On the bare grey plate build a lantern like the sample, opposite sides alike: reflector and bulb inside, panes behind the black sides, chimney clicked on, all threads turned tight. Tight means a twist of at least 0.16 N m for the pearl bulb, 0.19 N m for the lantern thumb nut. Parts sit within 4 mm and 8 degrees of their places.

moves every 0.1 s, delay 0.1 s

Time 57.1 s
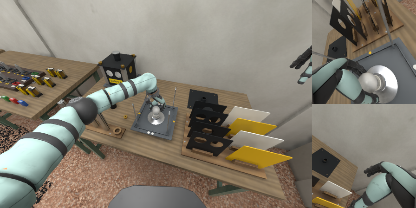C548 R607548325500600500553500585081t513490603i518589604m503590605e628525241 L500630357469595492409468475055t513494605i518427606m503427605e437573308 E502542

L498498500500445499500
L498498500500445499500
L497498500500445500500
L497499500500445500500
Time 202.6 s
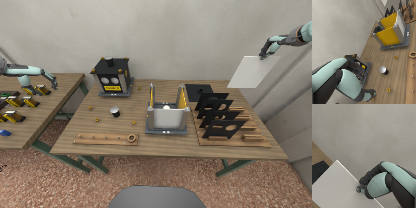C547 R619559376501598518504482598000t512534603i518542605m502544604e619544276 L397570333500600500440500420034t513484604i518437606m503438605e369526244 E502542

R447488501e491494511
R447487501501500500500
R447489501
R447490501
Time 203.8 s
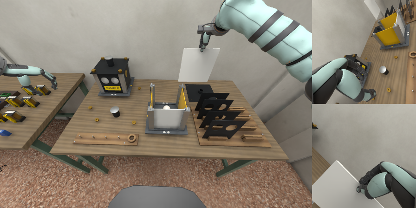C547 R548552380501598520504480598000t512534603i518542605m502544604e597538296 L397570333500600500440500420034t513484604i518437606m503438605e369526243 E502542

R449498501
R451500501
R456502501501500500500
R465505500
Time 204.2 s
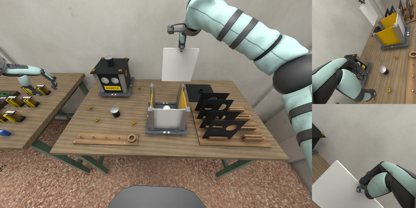C547 R526552382501598520504480598000t512534603i518542605m502544604e581537303 L397570333500600500440500420034t513484604i518437606m503438605e370526243 E502542

R476508499
R488509499e491502502
R496507499
R500503498
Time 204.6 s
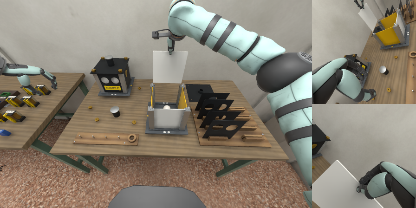C548 R516556382501598521504479598000t512534603i518542605m502544604e573537305 L397570332500600500440500420034t513484604i518437606m503438605e370526243 E502542

hold
hold
hold
hold
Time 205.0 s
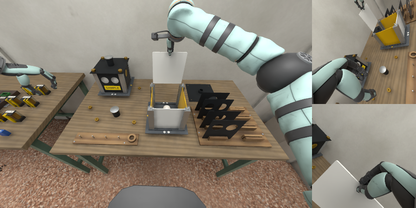C548 R516557382501598521504479598000t512534603i518542605m502544604e572537305 L397569332500600500440500420034t513484604i518437606m503438605e370526243 E502542

R502498499
R504498499
hold
hold
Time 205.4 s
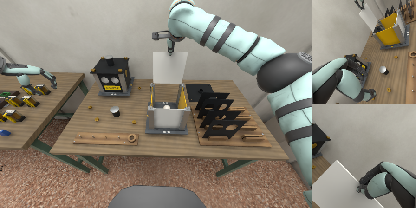C548 R517557382501598521504479598000t512534603i518542605m502544604e573537305 L397569332500600500440500420034t513484604i518437606m503438605e370526243 E502542

hold
R501500498
R501502498
R501505498
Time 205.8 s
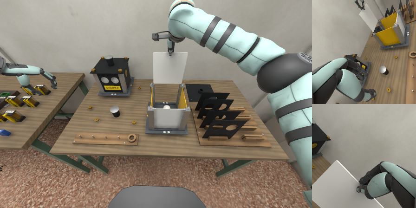C548 R516557382501598521504479598000t512534603i518542605m502544604e573537305 L397569332500600500440500420034t513484604i518437606m503438605e370526243 E502542

R501506498
R501506498
R501505498
R501504498
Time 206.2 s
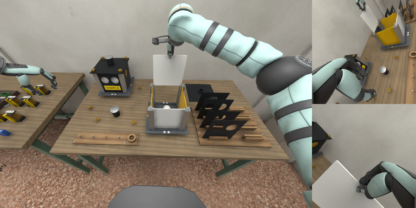C548 R516561382501598521504479598000t512534603i518542605m502544604e574539305 L397569332500600500440500420034t513484604i518437606m503438605e370526243 E502542

R501502498
hold
hold
hold
R501510499
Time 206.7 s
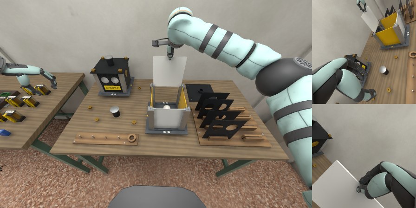C548 R516562382501598521504479598000t512534603i518542605m502544604e574540305 L397569332500600500440500420034t513484604i518437606m503438605e370526243 E502542

R501524499
R501536498
R502544498
R502548499
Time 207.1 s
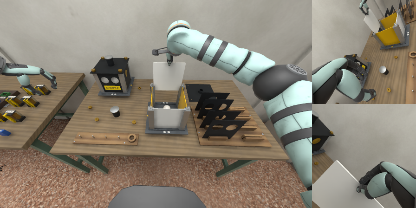C548 R516572382501598521504479598000t512534603i518542605m502543604e575545305 L397569332500600500440500420034t513484604i518437606m503438605e370526243 E502542

R500547499
R500545498e498522499
R501540498
R501530498
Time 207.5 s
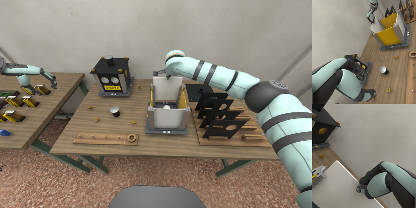C548 R516594382501598521504479598000t512534603i518542605m502543604e576557305 L397569332500600500440500420034t513484604i518437606m503438605e370526243 E502542

R501520498
R501512499
R501507499
R501503498t507538473i497470479
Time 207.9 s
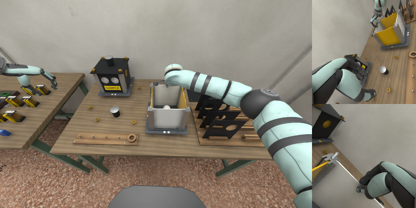C548 R516604382501598521504479598000t512534603i518542605m502543604e575562304 L397570332500600500440500420034t513484604i518437606m503438605e370526243 E502542

hold
hold
R501499499t504531482i498476486m502490494
Rt501512495i499491496m501496498
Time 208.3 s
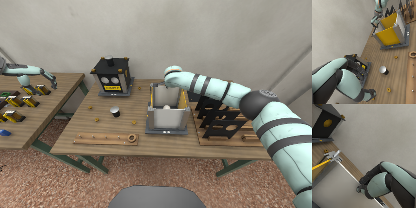C548 R516606382501598521504479598000t512534603i518542605m502543604e575563304 L397570332500600500440500420034t513484604i518437606m503438605e370526243 E502542

Rt500499500i500501500m500501500
Rt500499500i500501500
R501497499t500499500i500502500m499502500
R501494499t500499500i500502500m500502500
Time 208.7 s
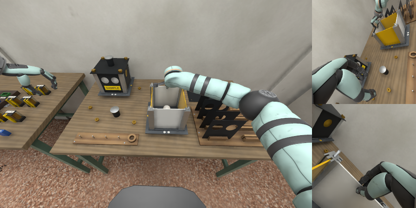C548 R516606382501598521504479598001t512531604i517544606m502545605e575563304 L397570332500600500440500420034t513484604i518437606m503438605e370526243 E502542

R501485499t500495500i500507500m500506500
R502476498t501493500i500508499m501506500
R507470494t501495500
R514468488t501498501i500503500e517482498
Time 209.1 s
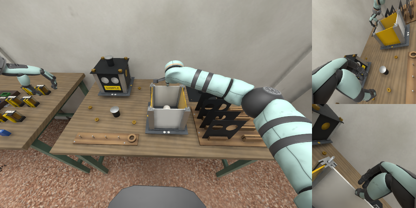C548 R517599381501598521504479598012t512526604i517551605m503551605e576561304 L397570332500600500440500420034t513484604i518437606m503438605e370526243 E502542

R525478480i500502500m500502500
R535491473499500500500
R540499468
R542502466
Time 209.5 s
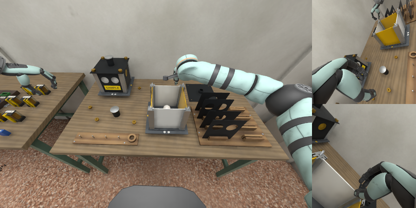C548 R526591374501598521504479598015t513525605i517553605m503553605e589555301 L397569332500600500440500420034t513484604i518437606m503438605e370526243 E502542

R542502466
R541503467
R542503467498500500500
R542503466
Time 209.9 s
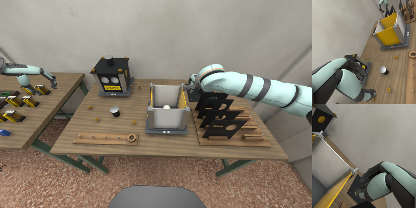C548 R546593358501598521504479598015t513525605i517554605m503553605e607555289 L397569332500600500440500420034t513484604i518437606m503438605e369526243 E502542

R542503466e534487461
R542503466
R542503466498500500500
R542503467
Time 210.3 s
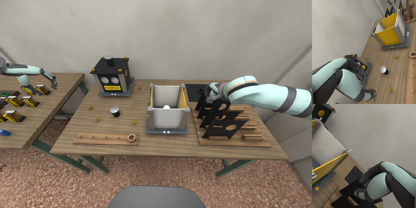C548 R561594346501598520504480598015t513525605i517554605m503553605e622550272 L397569333500600500440500420034t513484604i518437606m503438605e369526243 E502542

R542503467
R541505467
R534513472499500500500
R526521479
